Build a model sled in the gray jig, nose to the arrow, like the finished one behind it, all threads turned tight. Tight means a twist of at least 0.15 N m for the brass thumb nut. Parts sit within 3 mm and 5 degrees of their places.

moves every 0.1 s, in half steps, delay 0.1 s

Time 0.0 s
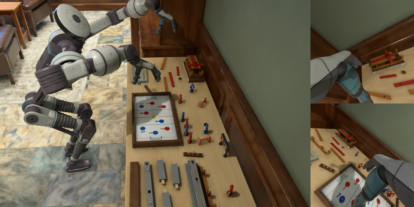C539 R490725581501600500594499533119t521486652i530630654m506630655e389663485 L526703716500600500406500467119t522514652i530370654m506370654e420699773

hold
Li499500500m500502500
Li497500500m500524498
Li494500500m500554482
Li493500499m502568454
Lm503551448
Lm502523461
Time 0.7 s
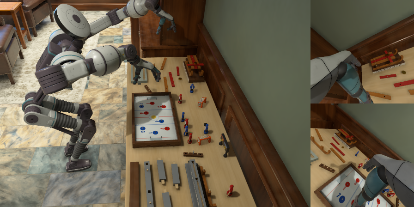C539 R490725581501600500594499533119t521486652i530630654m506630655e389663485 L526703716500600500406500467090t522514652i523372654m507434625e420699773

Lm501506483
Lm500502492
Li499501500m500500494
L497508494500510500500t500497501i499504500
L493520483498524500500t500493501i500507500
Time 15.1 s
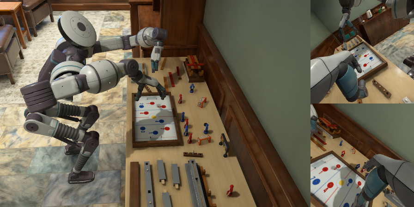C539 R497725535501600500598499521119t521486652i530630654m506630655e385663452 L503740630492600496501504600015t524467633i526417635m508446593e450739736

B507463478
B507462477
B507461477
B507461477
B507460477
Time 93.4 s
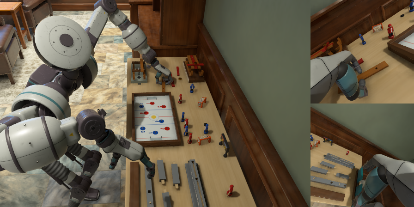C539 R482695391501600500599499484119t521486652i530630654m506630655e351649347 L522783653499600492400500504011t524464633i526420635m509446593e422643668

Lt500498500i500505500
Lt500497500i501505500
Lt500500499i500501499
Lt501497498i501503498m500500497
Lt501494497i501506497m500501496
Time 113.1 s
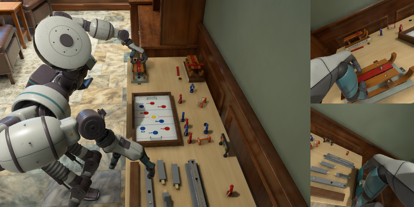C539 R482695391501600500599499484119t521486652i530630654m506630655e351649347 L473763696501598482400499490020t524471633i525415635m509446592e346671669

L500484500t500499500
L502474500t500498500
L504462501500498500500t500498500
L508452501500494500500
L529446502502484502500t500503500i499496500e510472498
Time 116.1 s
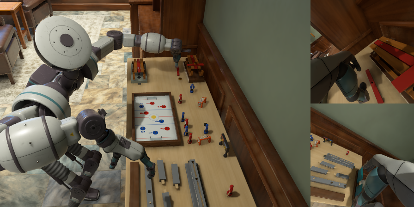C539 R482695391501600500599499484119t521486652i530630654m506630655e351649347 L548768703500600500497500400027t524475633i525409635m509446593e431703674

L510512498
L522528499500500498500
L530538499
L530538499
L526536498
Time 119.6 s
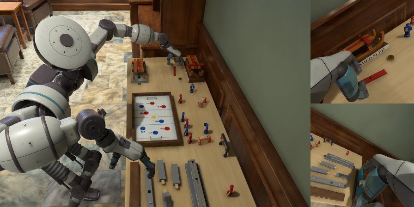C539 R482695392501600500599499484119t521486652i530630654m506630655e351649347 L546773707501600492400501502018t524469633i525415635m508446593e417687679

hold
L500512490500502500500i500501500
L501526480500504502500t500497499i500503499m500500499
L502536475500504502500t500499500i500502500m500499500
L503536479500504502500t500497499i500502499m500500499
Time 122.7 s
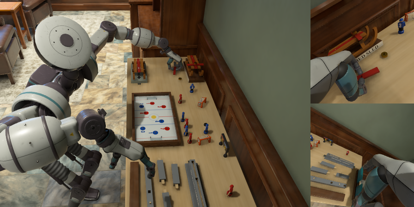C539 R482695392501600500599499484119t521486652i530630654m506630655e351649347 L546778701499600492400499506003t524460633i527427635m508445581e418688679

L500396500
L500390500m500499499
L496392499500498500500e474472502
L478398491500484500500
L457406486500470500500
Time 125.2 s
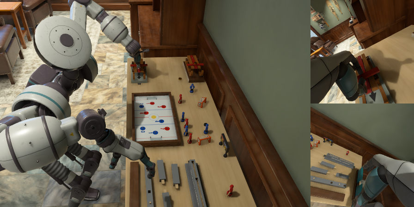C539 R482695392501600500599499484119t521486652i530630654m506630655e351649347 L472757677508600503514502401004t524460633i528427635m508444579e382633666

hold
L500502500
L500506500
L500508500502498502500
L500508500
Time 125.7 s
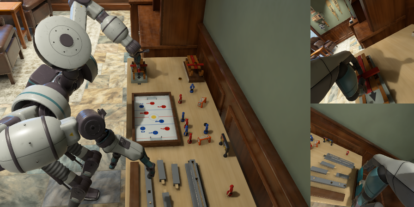C539 R482695391501600500599499484119t521486652i530630654m506630655e351649347 L472758677508600503514502401004t524460633i528427635m508444579e383634666

L500508500
L500508500
L500508500
L500510500
L500512500
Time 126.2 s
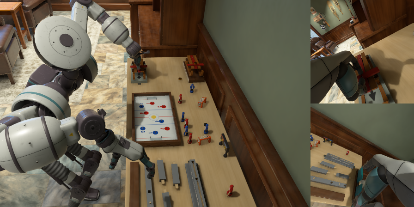C539 R482695391501600500599499484119t521486652i530630654m506630655e351649347 L472760677507600504514503401004t524460633i528427635m508444579e385635667

L500512500
L500510500
L500510500
L500508500
hold
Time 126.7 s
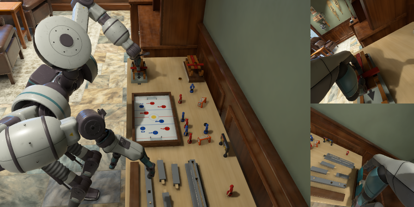C539 R482695391501600500599499484119t521486652i530630654m506630655e351649347 L472763677507600504514503401004t524460633i528427635m508444579e386637668

hold
hold
Lt501497499i500504498
Lt500501500i500501500
Li500499500
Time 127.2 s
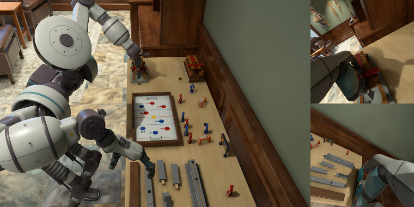C539 R482695391501600500599499484119t521486652i530630654m506630655e351649347 L472763677507600504514503401004t525460633i527427635m508444579e386637668

Lt500501500
Li500499500
Lt500502500i500498500
Lt500506501i499494500m500500501
Lt500509500i499490499m500501507
Lt500506501i499493499m500500507
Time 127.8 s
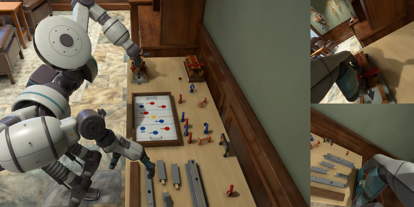C539 R482695391501600500599499484119t521486652i530630654m506630655e351649347 L472763677507600504514503401011t524465633i527422636m508445579e386637668

Lt500503500i499496500m500500507
Lm500500507
Lm500501506
Lt500499500m500501505
Lm500500503
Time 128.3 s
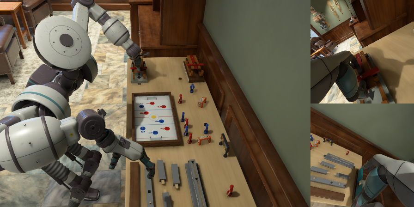C539 R482695391501600500599499484119t521486652i530630654m506630655e351649347 L472763677507600504514503401018t524469633i526416635m508446590e386637668

hold
hold
L500496500
L500492500
L500482500t500499500
L500474500
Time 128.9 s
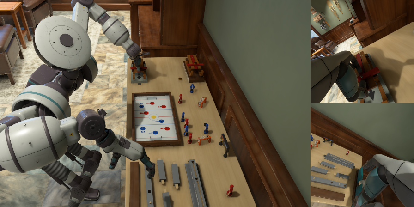C539 R482695392501600500599499484119t521486652i530630654m506630655e351649347 L472762677507600504514503401017t524468633i526416636m508446593e385636667

L500464500
L500458498t500499500
L500454500
L500458500
L500470500
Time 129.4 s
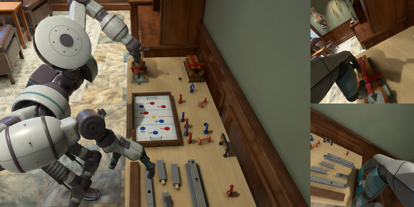C539 R482695391501600500599499484119t521486652i530630654m506630655e351649347 L472752677507600504514503401016t524467633i526416636m508446593e381631664

L500488500
hold
hold
hold
Lt500501502i500498503m500500502
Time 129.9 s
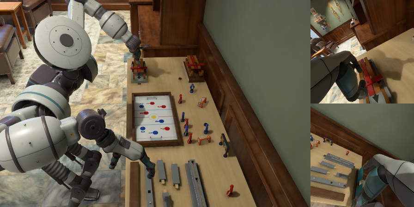C539 R482695392501600500599499484119t521486652i530630654m506630655e351649347 L472748677507600504514503401016t524467633i526416636m508446593e380629663

Lt500509511i500488513m499498516
Lt501524519i501471519m498483541
Lt500535517i506461514m499447556
Lt499532509i507471506m501435544
Lt498524501i507486500m502442521
Lt497512499i504494499m502468503
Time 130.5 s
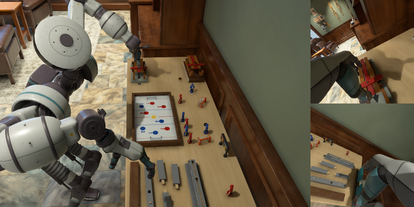C539 R482695392501600500599499484119t521486652i530630654m506630655e351649347 L472749677507600504514503401101t524504654i531374655m507392654e380629663

Lt498507498m501486500
hold
Lt499498501i500499500m500501500
L516496500t500494502i500505501m500505500
L540490496500502500500t500491501i500508501m500509500e519520515
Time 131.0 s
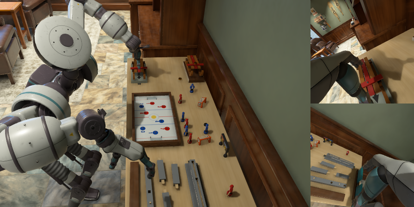C539 R482695391501600500599499484119t521486652i530630654m506630655e351649347 L472748677507600504514503401119t522513652i534371654m509371655e380629663

L564486494498504502500t500489500i500510500m500510500
L582484495498504502500t500489500i500510500m500511500
L592484494498504502500t500490500i500510500m500511500
L594482493498504502500t500490500i500510500m500511500
L592482492500504502500t500489500i500511500m500511500
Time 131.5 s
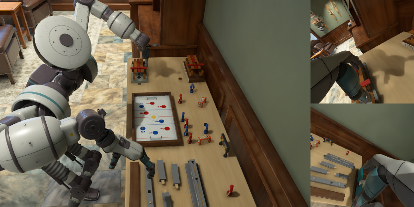C539 R482695392501600500599499484119t521486652i530630654m506630655e351649347 L490744675506600503511502401092t521498653i534386655m509385655e390637668

L592484492500506502500t500489500i500510500m500511500
L594488491498506502500t500490500i500510500m500512500
L594490493498504502500t500491500i500510500m500512500
L590494494500504500500t500491500i500511500m500512500
L582498493500504500500t500491500i500505500m500505500
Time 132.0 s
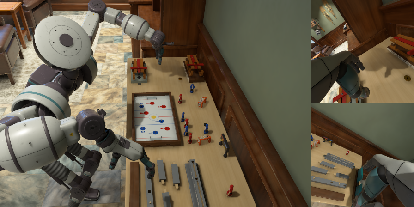C539 R482695391501600500599499484119t521486652i530630654m506630655e351649347 L515740673502600501507501400060t521482653i534402655m509403655e409655675

L572498493500504500500t500498500i500505500m500504500e557628513
L554500494500504500500t500498500i500503500
L536502498t500501500i500502500m500501500
L530502499t500494499i500504499m500503499e531644493
L528502498502502500500t500498500i500501500m501500500e540630484
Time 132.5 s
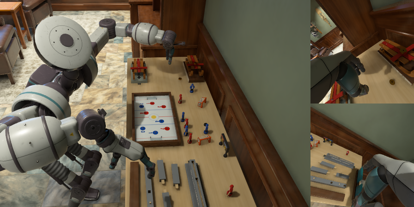C539 R482695392501600500599499484119t521486652i530630654m506630655e351649347 L532740672501600500504500400046t521476653i534410655m509410655e424696677

L530502495t500496499i500503499m500502499e538584482
L532500495t500500501i500499500m500499500e536552482
L541516494500502502500t500500501e545552477
L556538495500504502500t500501500e558564467
L552558496e544556471
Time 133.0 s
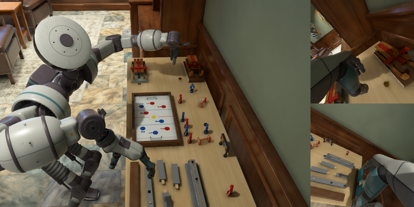C539 R482695391501600500599499484119t521486652i530630654m506630655e351649347 L540741671500600500503500400041t521473654i534411654m509411654e432711673

L532570497e516534485
L510570498
L500568500
L498562500
L500556500500500500500
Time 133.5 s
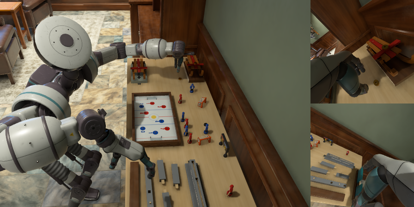C539 R482695391501600500599499484119t521486652i530630654m506630655e351649347 L548758671500600500502500400042t521473653i534411654m509411654e437722668

L500538500
L500516500
hold
hold
L502502500
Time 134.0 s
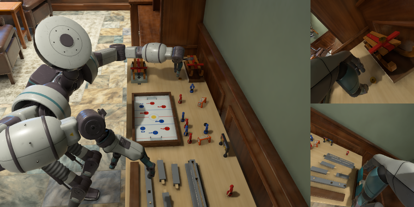C539 R482695392501600500599499484119t521486652i530630654m506630655e351649347 L548767671500600500502500400042t521473653i534411654m509411654e436725668

L514512500
L524522500500502500500t500496500i500502500m500501500
L526532500t500499500i500501500
L520536501t500498500
L510534500t500493499i500503500m500503500
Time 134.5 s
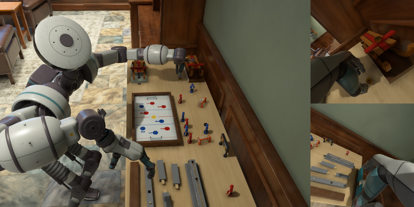C539 R482695391501600500599499484119t521486652i530630654m506630655e351649347 L553772671499600500501500400039t522471653i534412654m509412654e440729665

L502530500t499500500i500499500m500499500
L500516500t500495500i500502500m500502500
L500504500t500503500i500499500m500500501
Lt500502500
hold
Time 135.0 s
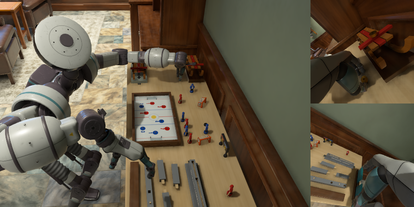C539 R482695391501600500599499484119t521486652i530630654m506630655e351649347 L553777671500600500501500400035t521468653i534413654m509413654e440731664

hold
L500502500
L500506500
L500506500
L500506500
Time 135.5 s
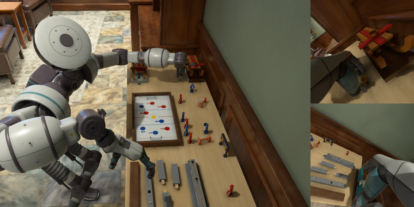C539 R482695391501600500599499484119t521486652i530630654m506630655e351649347 L553778671500600500501500400037t521471653i534413654m509413655e440731664

L500506500
L500500500
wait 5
L500500498
L502500498i500501500m500503499
Lt500496500i500504500m500506499
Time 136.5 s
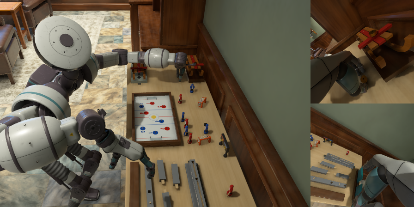C539 R482695391501600500599499484119t521486652i530630654m506630655e351649347 L553778670500600500501500400037t521471653i534413654m509413655e440732664

hold
Li500504500m500504500
Lt500497500i500504500m500504500
Lt500497500i500504500m500504500
Li500504500m500504500
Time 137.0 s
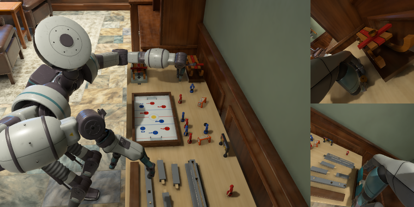C539 R482695391501600500599499484119t521486652i530630654m506630655e351649347 L554778670500600500501500400027t521466653i534418654m509420654e440732664

Lt500497500i500504500m500504500
Lt500497500i500504500m500504500
Lt500497500i500505500m500504500
Lt500501500i500501500m500504500
Li500499500m500501500
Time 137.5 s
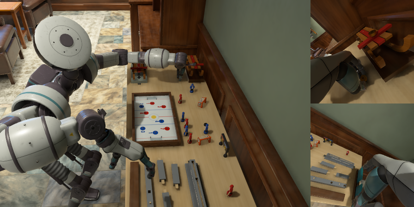C539 R482695391501600500599499484119t521486652i530630654m506630655e351649347 L554778670500600500501500400019t521464653i534423655m509426654e440732664

Lt500495499i499502499m500501499
Lt501488497i499505498m500502498
Lt501491498i499504499m500502499
Lt501491498i500505499
Lm500503499
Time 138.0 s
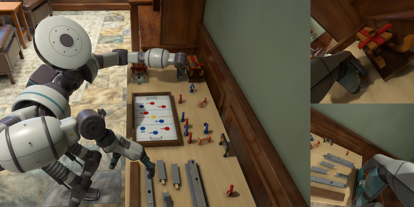C539 R482695391501600500599499484119t521486652i530630654m506630655e351649347 L554778670500600500501500400017t522462653i533423654m509427654e440732664

hold
Lt501491498i499506498m500504498
Li498507498
Le500524490
Lt501490498e501552478
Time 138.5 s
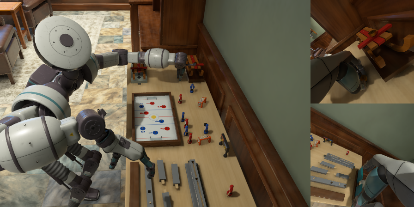C539 R482695391501600500599499484119t521486652i530630654m506630655e351649347 L554778670500600500501500400016t522462653i534424655m509427653e440734663

Lt501489497m500504499e503566467
Lt501487497i499508498e506566463
L500500500m500505499e508564460
Le509564456
Lm499505498e513562451
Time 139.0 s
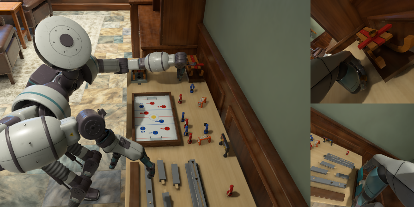C539 R482695392501600500599499484119t521486652i530630654m506630655e351649347 L554778670500600499501499400016t522462653i534423655m509427654e441748655

Le514558449
Le516556447
Le520552444
Le521550442
L504510512e523546440
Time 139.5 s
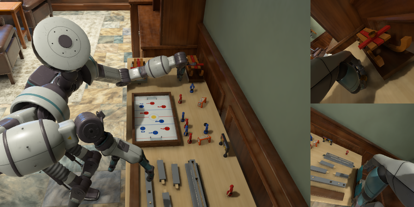C539 R481696389501600501599499483119t521486652i530630654m506630655e350649347 L553777669500600500501500400015t522462653i534424655m508428654e446763641

L503508504
hold
L503506504
hold
hold
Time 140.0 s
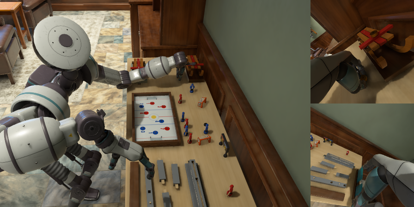C539 R481695391501600500599499484119t521486652i530630654m506630655e351649347 L553777670500600500501500400015t522461653i534424655m508428654e446765640

hold
Le496492511
Le495484517
Le493482519
hold
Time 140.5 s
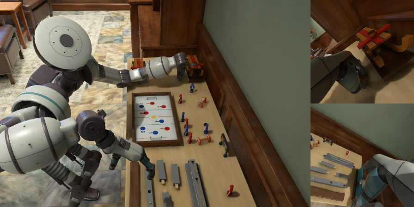C539 R482695390501600500599499483119t521486652i530630654m506630655e350649347 L554777669500600500501500400015t522461653i534424655m508428654e446763642

L499504506e501504496 B500500500
hold
hold
hold
hold
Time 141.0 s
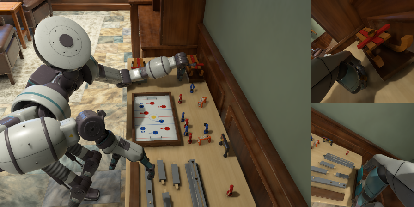C539 R482695390501600500599499483119t521486652i530630654m506630655e350649347 L554778669500600500501500400015t522461653i534424655m508428654e446763641

Le495486517
Le488464538
Le483450549
Le484444551
L502512510 B500500500
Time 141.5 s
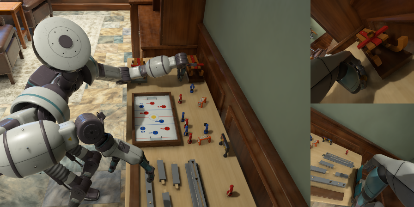C539 R481696389501600501599499483119t521486652i530630654m506630655e350649347 L555777667500600500500500400015t522462653i534424655m508428654e445760645

hold
L500508512
hold
hold
L501508508e503506493
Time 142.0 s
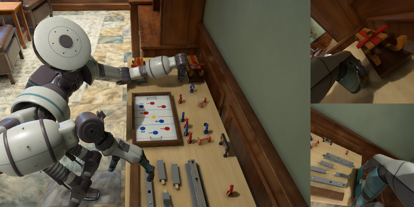C539 R481696389501600501599499483119t521486652i530630654m506630655e350649347 L555777667500600500500500400015t522461653i534424655m508428654e445760644

Le504514485
Le505516483
hold
L499502506
L499502506
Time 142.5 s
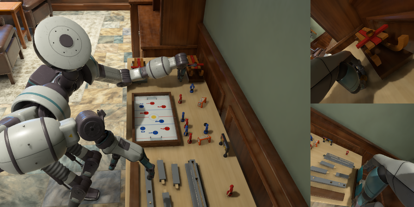C539 R482695390501600500599499483119t521486652i530630654m506630655e350649347 L555778668500600500500500400015t521462653i534424655m508428654e446762642

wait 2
L501502504
R501496504 Le502508490
Re503508495 L501500504e505514483
R501494504 L500498502e505512481
R500496500e503506495 L500494500e505510481
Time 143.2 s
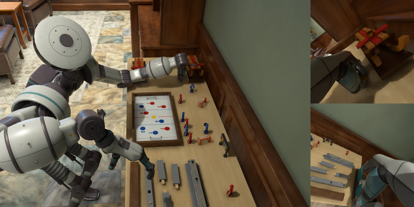C539 R481694391501600500599499483119t521486652i530630654m506630655e350649347 L555778668500600500500500400015t521462653i534424655m508428654e447764640

R502496500e503506495 L501498496e507510479
R504496499e503506495 L505502493e506512477
R508502501e498498500 L505504503 B500500500
R506500501 L505504503500500500500
L505502503
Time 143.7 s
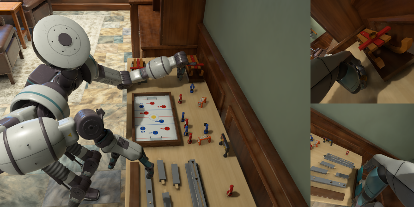C539 R481694391501600500599499483119t521486652i530630654m506630655e351651346 L554776669500600500501500400015t521462653i534424655m508428654e447765638

R503500504
hold
L502504502
Lt500487496e496490513
Le493482521
Le493482519
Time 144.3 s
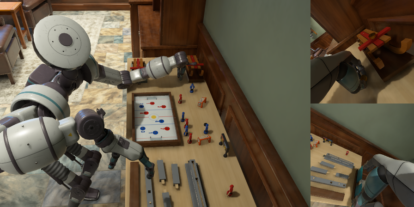C539 R481694391501600500599499483119t521486652i530630654m506630655e351650346 L555776669500600500501500400015t521461653i534424655m508428654e447764639

hold
hold
hold
hold
R501496504 L500500502e503504493
